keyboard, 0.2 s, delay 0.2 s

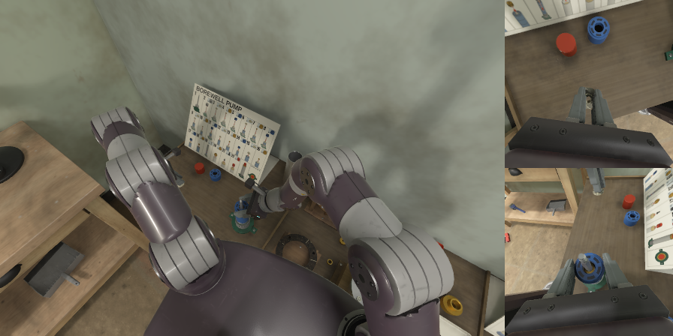R -38 764 347, -66 73 20, 28 -1 96, 51. L -303 834 499, 30 94 16, 48 0 -88, 16. Base. Head 24 56. Camera 924, 0 83 56, 100 0 0

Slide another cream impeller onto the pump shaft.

R> x4 L> d29 r22 s22 e4 x4
